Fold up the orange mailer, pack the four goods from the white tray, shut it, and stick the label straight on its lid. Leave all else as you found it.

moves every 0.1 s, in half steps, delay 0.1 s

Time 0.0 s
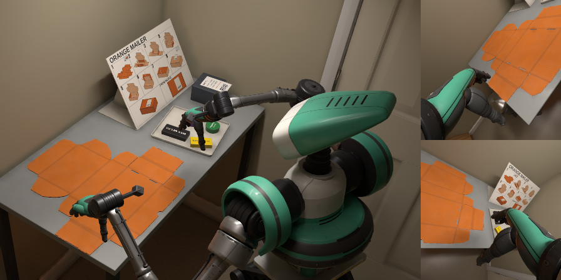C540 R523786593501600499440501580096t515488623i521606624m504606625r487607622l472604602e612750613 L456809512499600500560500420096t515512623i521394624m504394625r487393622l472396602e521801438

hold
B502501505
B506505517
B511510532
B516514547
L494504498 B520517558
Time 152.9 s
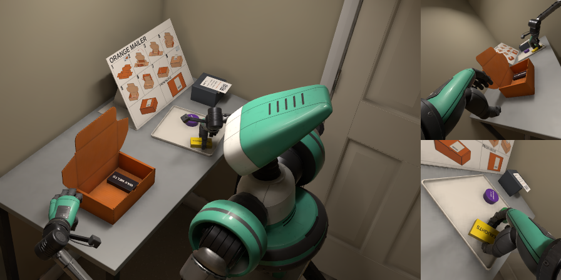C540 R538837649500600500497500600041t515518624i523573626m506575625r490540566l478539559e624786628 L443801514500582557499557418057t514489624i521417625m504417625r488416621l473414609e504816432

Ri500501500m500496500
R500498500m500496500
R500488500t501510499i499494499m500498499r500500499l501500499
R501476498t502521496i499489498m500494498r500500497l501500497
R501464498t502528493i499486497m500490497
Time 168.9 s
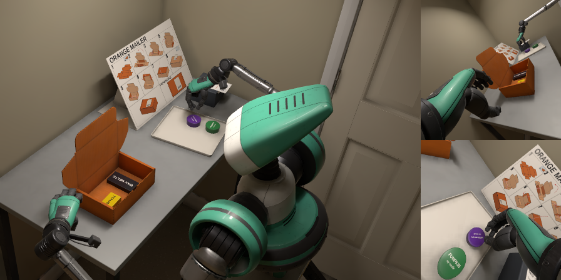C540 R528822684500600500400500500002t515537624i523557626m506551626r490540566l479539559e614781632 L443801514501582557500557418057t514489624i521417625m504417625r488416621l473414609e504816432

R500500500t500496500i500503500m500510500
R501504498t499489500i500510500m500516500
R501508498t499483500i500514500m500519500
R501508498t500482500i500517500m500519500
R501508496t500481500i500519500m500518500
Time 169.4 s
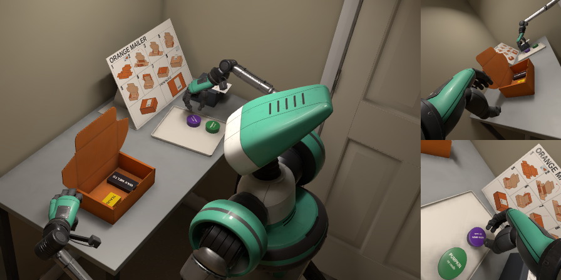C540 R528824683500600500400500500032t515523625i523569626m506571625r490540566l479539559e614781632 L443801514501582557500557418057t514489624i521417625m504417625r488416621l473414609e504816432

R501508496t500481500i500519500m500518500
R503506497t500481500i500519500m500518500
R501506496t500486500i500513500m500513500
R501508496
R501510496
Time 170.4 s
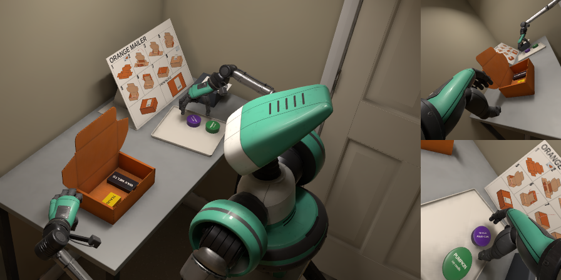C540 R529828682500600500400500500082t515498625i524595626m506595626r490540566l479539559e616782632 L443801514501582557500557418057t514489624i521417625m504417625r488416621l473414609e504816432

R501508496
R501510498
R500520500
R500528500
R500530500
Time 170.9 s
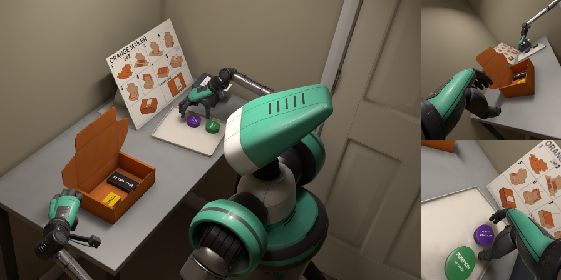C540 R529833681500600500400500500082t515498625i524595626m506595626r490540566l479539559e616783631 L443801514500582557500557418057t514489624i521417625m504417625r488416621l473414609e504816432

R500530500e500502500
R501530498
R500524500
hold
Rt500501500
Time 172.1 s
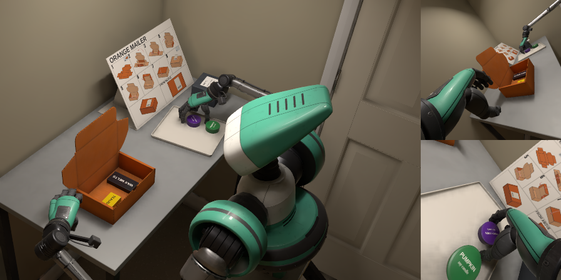C540 R529838681500600500400500500075t515501624i523592626m506590625r490540566l479539559e616783631 L443801514501582557500557418057t514489624i521417625m504417625r488416621l473414609e504816432

Rt500505500i500496500m500495500
Rt500505500i500494500m500495500
Rt500505500i500493500m500495500
Rt500505500m500495500
Rt500505500i500495500m500495500
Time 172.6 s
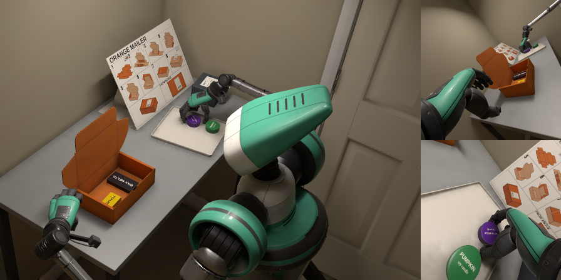C540 R529838681500600500400500500059t515509624i523583625m506583625r490540566l479539559e616783631 L443801514500582557499557418057t514489624i521417625m504417625r488416621l473414609e504816432

Rt500505500i500495500m500495500
Rt500504500i500495500m500495500
Rt500499500i500500501m500499500
Rt501509499i500497500m500497499
Rt501521497i499491499m500493498r500500497l500500498
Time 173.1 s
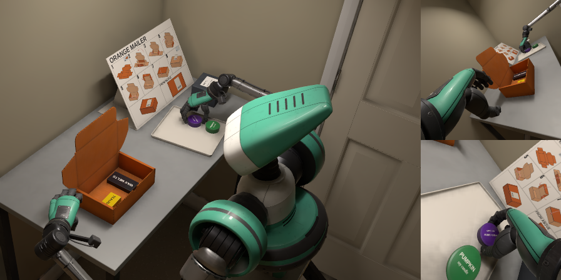C540 R529838681500600500400500500052t515512624i524579626m506578625r490540566l479539559e616783631 L443801514500582557500557418057t514489624i521417625m504417625r488416621l473414609e504816432

R500496500t502531494i499486498m500487497l501500497
R500486500i499486498m500487497r500500497
R500472500t502529494i499484497m500485496r500500497l501501498
R502458499r500500497l501500498
R502448501i498484497l500500498
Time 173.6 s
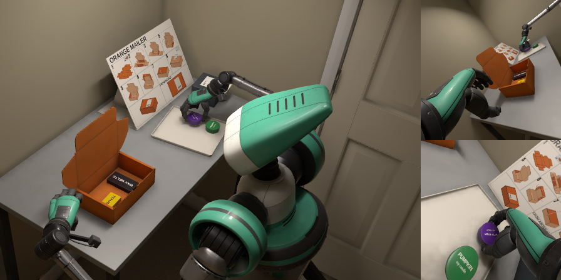C540 R529832681500600500400500500049t515514624i524578625m506578625r490540561l479540556e617782631 L443801514501582557500557418057t514489624i521417625m504417625r488416621l473414609e504816432

R500440500r500500497l500500498
R500446500
R500470500t503530493r500501497l500501498
hold
hold
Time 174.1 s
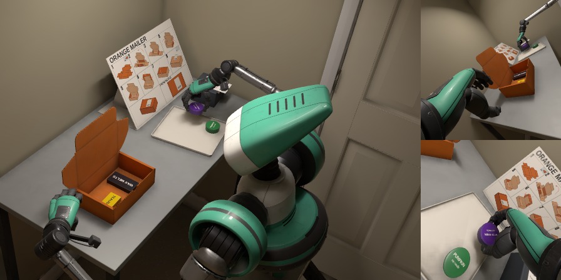C540 R529822681500600500400500500049t515514624i524578625m506577625r490541558l479541553e617779632 L443801514500582557500557418057t514489624i521417625m504417625r488416621l473414609e504816432

R480494453r500501499l500501498
R460488404
R453484385
R451484385r499501499
R450486387
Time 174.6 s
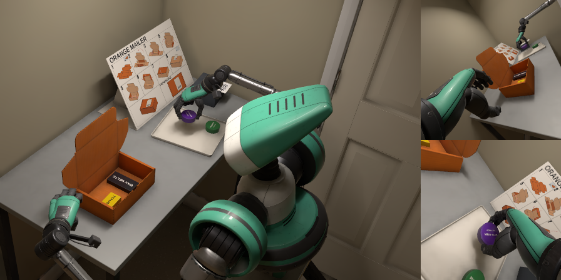C540 R519819659500600500400500500049t515514624i524578625m506577625r490542556l478542551e620777631 L443801513501582557499557418057t514489624i521417625m504417625r488416621l473414609e504816432

R452488389
R452486389498498499500e474518503
R452484389
R452484389
R450488389
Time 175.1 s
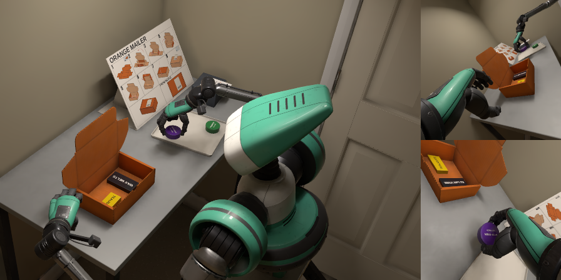C540 R505816629501600500400501500049t515514624i524578625m506577625r490542556l478542551e611783632 L443801514500582557499557418057t514489624i521417625m504417625r488416621l473414609e504816432

R447488390
R446488394499498502500
R447490400
R447494407
R445496412
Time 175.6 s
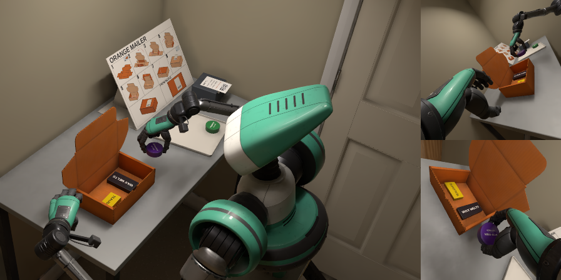C540 R490814600500600499400500499049t515514624i524578625m506577625r490542556l478542551e589793629 L443801514500582557499557418057t514489624i521417625m504417625r488416621l473414609e504816432

R443496414
R441496413e412506467
R440498415502500501500
R440498415
R440498415
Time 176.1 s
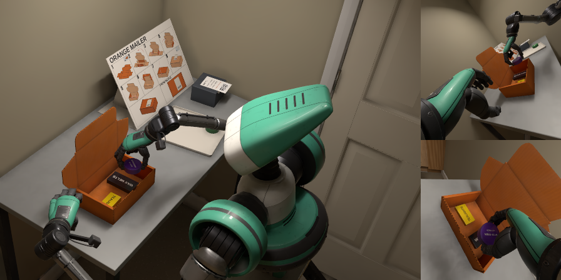C540 R474813577500600500400500499049t515514624i524578625m506577625r490542556l478542551e565795619 L443801514500582557499557418057t514489624i521417625m504417625r488416621l473414609e504815432

R440498415
R445498421
R468498452
R490500485
hold
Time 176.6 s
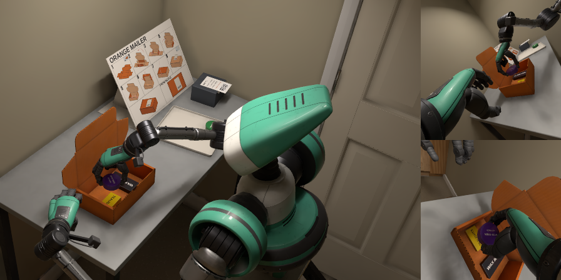C540 R462813561500600500400500499049t515514624i524578625m506577625r490542556l478542551e551794608 L442801513501582557500557418057t514489624i521417625m504417625r488416621l473414609e504816432

hold
hold
hold
R496528501
R491558502
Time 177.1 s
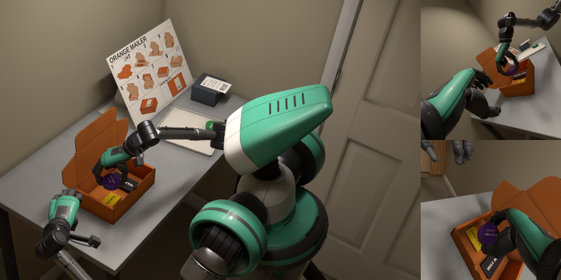C540 R462816561500600500400500499049t515514624i524578625m506577625r490542556l478542551e552796608 L443801513500582557500557418057t514489624i521417625m504417625r488416621l473414609e504816432

R491566502e511520499
R494556500
R498544501
R500534500
R500530500
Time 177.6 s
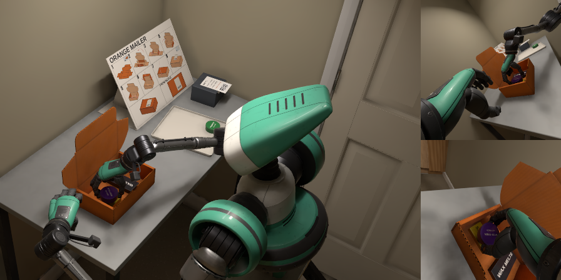C540 R461830562500600500400500499049t515514624i524578625m506577625r490542556l478542551e554800608 L443801514501582557500557418057t514489624i521417625m504417625r488416621l473414609e504816432

R500528500
R500516500
hold
hold
R500504500
R500508500
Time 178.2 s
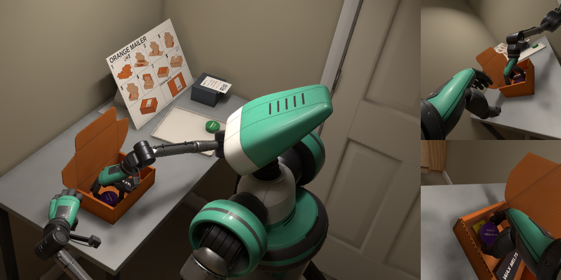C540 R461834562500600500400500499048t515514624i524578625m506577625r490542556l478542551e555802607 L443801513500582557499557418057t514489624i521417625m504417625r488416621l473414609e504816432

hold
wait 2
Rt501515498i499492499m500493499
Rt500501500i500500501m500499500
Rt500499500i500501500m500501500
Rt500499500i500502500m500502500
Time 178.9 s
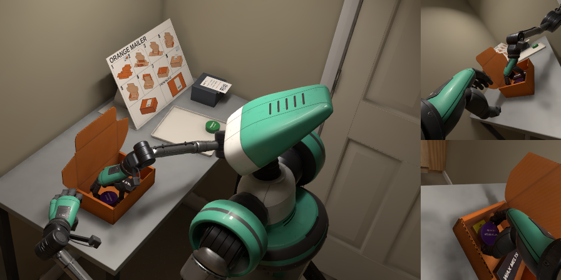C540 R461835562500600500400500499051t515513624i524579626m506578625r490542556l478542551e555802607 L443801513501582557500557418057t514489624i521417625m504417625r488416621l473414609e504816432

Rt500498500i500502500m500502500
Rt500498500i500503500m500503500
Rt500492500i500509500m500508500r500500503l500499503
Rt500492500i500509500m500509500r500499504
R500500500t500494500i500506500r500498508l501498506
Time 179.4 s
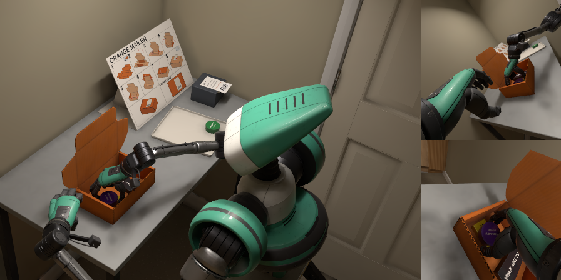C540 R461835562500600500400500499066t515506624i524588626m506586625r490542558l478541553e555802607 L443801514500582557499557418057t514489624i521417625m504417625r488416621l473414609e504816432

Rl500499503
hold
Rr500500502l500500502
R500478500r500500502
R502442501
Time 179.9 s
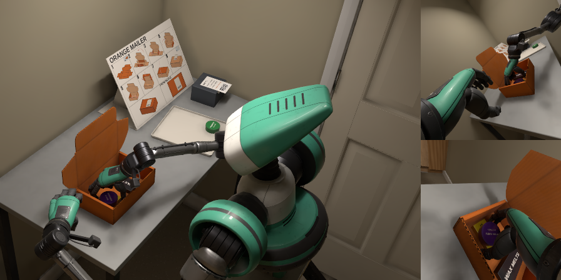C540 R460834562500600500400500499071t515504624i524590626m506589625r490540565l478540557e555802607 L443801514501582557500557418057t514489624i521417625m504417625r488416621l473414609e504816432

R505416504l501500502
R511410511
R529428537501498498500
R553458571501496498500e551484556
R571480594500494500500e583492568
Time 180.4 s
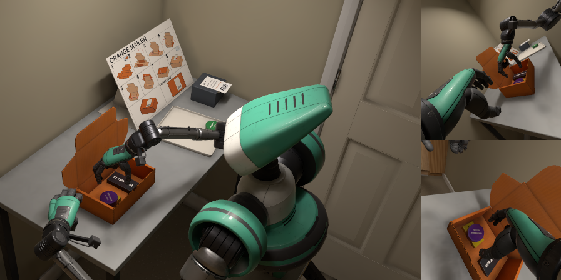C540 R467814570500600500400500498071t515504624i524590626m506589625r490540566l479539559e558795614 L442801513501582557500557418057t514489624i521417625m504417625r488416621l473414609e504816432

R578492602498492499500e598496565
R578496602499492498500e603492555
R578496602501492498500
R578498602501492498500
R578502602499490498500
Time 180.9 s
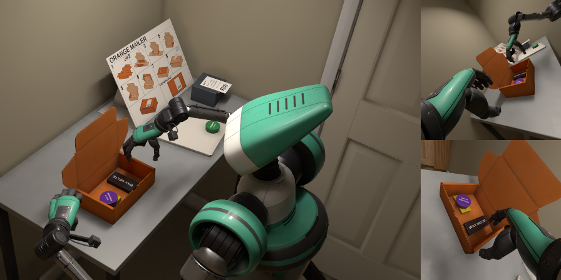C540 R488813598500600500400500491071t515504624i524590626m506589625r490540566l479539559e586792629 L443801513501582557500557418057t514489624i521417625m504417625r488416621l473414609e504816432

R577504604498488499500
R575504604500488500500
R576506602501486498500
R576510602501484498500
R576512602500484500500
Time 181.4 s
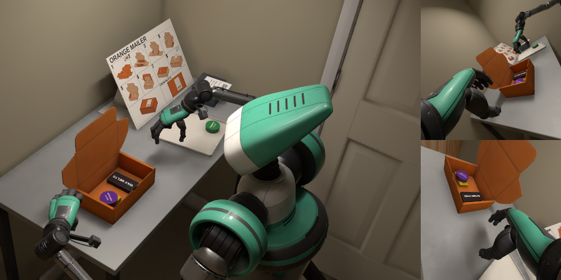C540 R509814626500600500403500478071t515504624i524590626m506589625r490540566l479539559e614782632 L443801513501582557500557418057t514489624i521417625m504417625r488416621l473414609e504816432

R576510602500482500500
R576510602501482498500
R576510602500482500500
R576510602500482500500
R574510601501482498500
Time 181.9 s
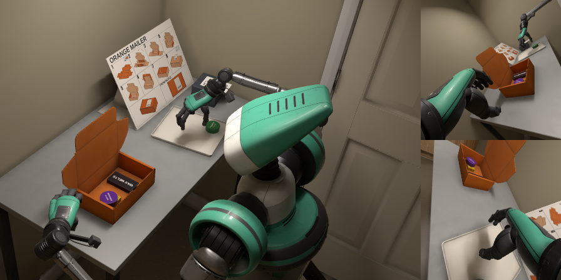C540 R530817654499600500408499462071t515504624i524590626m506589625r490540566l479539559e626771630 L443801513501582557500557418057t514489624i521417625m504417625r488416621l473414609e504816432

R574512599501482498500
R574510599501482498500e479516507
R557508578501486498500
R527504537
hold
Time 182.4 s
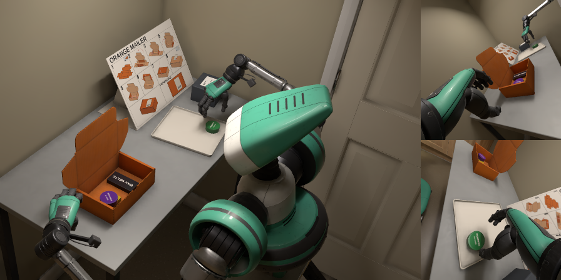C540 R546819675500600499413499451071t515504624i524590626m506589625r490540566l479539559e623774631 L443801514500582557500557418057t514489624i521417625m504417625r488416621l473414609e504816432

hold
hold
hold
R502530499t500497500i500503500m500504500
R505558497t500495500i500505500m500506500
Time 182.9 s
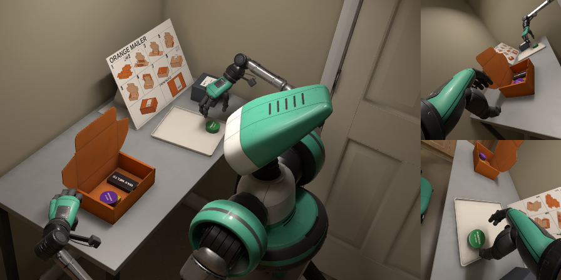C540 R546821675500600500413500450072t515503624i524590626m506590625r490540566l479539559e623774631 L443801514500582557499557418057t514489624i521417625m504417625r488416621l473414609e504816432

R505564497t500495500
R505554497
R502544499
R500534500
R500532500
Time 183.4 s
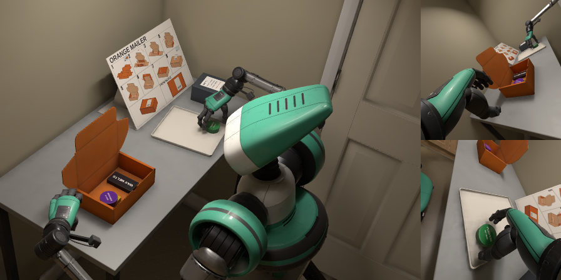C540 R547835674501600500413500450082t515498624i524595626m506595625r490540566l479539559e623777631 L443801514500582557500557418057t514489624i521417625m504417625r488416621l473414609e504816432

R500530500
R500518500
Rm500501501
R502514501
hold
R502512501t500504500i500498500m500497501
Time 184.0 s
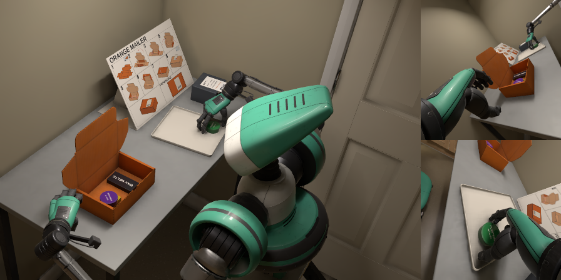C540 R547838674500600500413500451082t515497624i524594626m506594625r490540566l479539559e623778630 L443801513500582557499557418057t514489624i521417625m504417625r488416621l473414609e504816432

R502506501t500506500i500496500m500494501
R502500501
R502498499t500507500i500496499
Rt500506500i500496500m500495500
R500500500500500500500t499506500i500495500m500495500
R500500500t499506500i500494500m500495500
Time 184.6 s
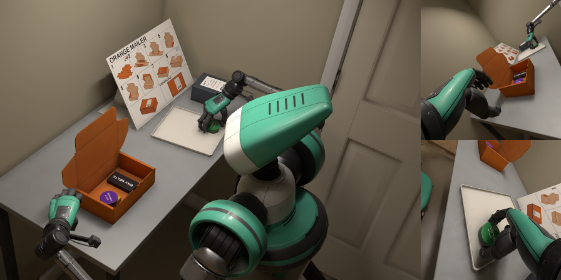C540 R547838674500600500413500450066t515506624i524587625m506588625r490540566l479539559e623778630 L443801513501582557499557418057t514489624i521417625m504417625r488416621l473414609e504816432

Rt500505500m500495500
Rt500505500i500495500m500495500
Rt500505500i500495500m500495500
Rt500505500i500495500m500495500
Rt500505500i500495500m500495500
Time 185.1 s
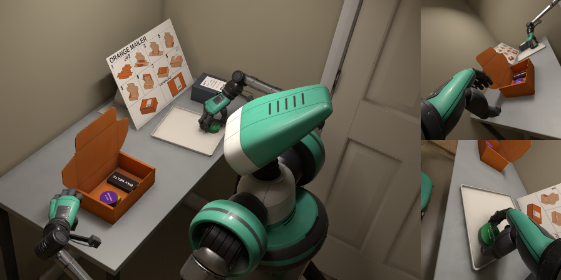C540 R547837674500600500413500450053t515512624i524579625m506580625r490540566l479539559e623778630 L443801513500582557499557418057t514489624i521417625m504417625r488416621l473414609e504816432

Rt500499500i499500500m500498500
Rt501510500i499496500m500496499r500500499l500500499
Rt501522497i499491499m500491498r500500497l500500497
R500498500t502531494i499486498m500487497
R500490500r500500497
R500478500t502530493i498484497m500484496r500500497l501501498
R500462500l501501498
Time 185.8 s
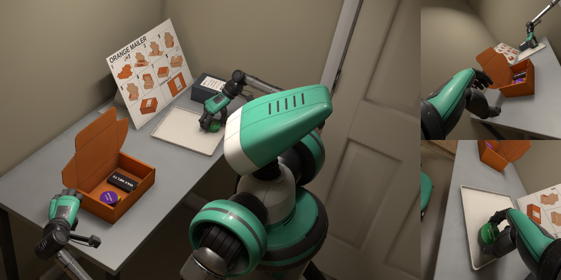C540 R547835674500600500413500450049t515515624i524578625m506579625r490540562l479540556e623777631 L443801514501582557500557418057t514489624i521417625m504417625r488416621l473414609e504816432

R502450501r500500497l501501498
R502440501r500501497l500500498
R500440500
R501464498r500501497l500500498
hold
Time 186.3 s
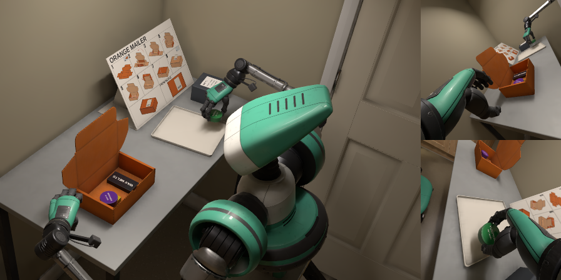C540 R547822674500600500413500450049t515515624i524578625m506579625r490541558l479541553e625773631 L443801513500582557499557418057t514489624i521417625m504417625r488416621l473414609e504816432

R500498500
Rt503530493i499484497m499485496r500501499l500501499
R496498493
R468494458
R439488419r500501499
R424486400
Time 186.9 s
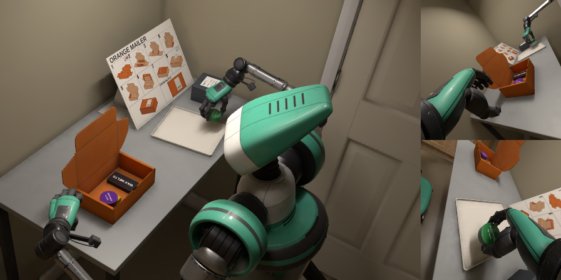C540 R542821668500600500413500450049t515515624i524578625m506579625r490542557l478542551e625772630 L443801514500582557499557418057t514489624i521417625m504417625r488416621l473414609e504816432

R423484396
R422484398
R424486400e465530507
R422486398499498502500e452534508
R422484398
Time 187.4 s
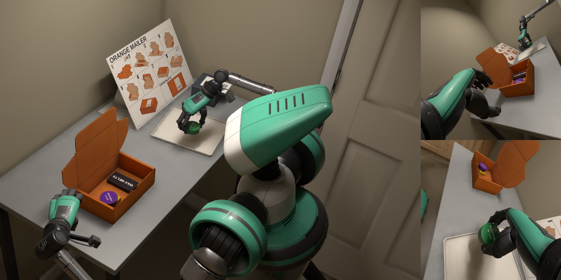C540 R521818640500600500413500450049t515515624i525578625m506579625r490542556l478542551e618779632 L443801514500582557499557418057t514489624i521417625m504417625r488416621l473414609e504816432

R424484398
R424486400500500500500
R421488402
R421488402
R424490408
